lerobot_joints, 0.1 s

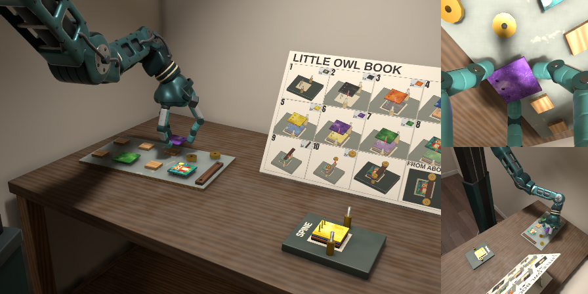R joints 9 38 54 -38 -80 -106, 591 -144 902, 1 0 -100, -18 98 0, 53, tips 0 -36 153, 28 16 152, -31 18 152. Torso joints 767. Base. Camera -461 -374 1330, 92 10 -39, 12 -99 2
{"j1.pos": 8.7, "j2.pos": 38.4, "j3.pos": 54.3, "j4.pos": -37.9, "j5.pos": -79.8, "j6.pos": -106.3, "grip.pos": 36, "thumb_x.pos": 0.0, "thumb_y.pos": -35.7, "thumb_z.pos": 152.5, "index_x.pos": 27.7, "index_y.pos": 16.0, "index_z.pos": 151.5, "middle_x.pos": -31.2, "middle_y.pos": 18.0, "middle_z.pos": 152.2, "t1.pos": 766.9, "forward.pos": 0.0, "left.pos": 0.0, "turn_left.pos": 0.0}

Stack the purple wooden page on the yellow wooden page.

{"j1.pos": 12.2, "j2.pos": 39.7, "j3.pos": 56.6, "j4.pos": -38.6, "j5.pos": -86.4, "j6.pos": -103.9, "grip.pos": 26, "thumb_x.pos": 0.0, "thumb_y.pos": -28.4, "thumb_z.pos": 150.8, "index_x.pos": 24.9, "index_y.pos": 14.7, "index_z.pos": 150.9, "middle_x.pos": -24.2, "middle_y.pos": 11.0, "middle_z.pos": 150.2, "t1.pos": 766.9, "forward.pos": -0.1, "left.pos": 0.0, "turn_left.pos": 0.0}
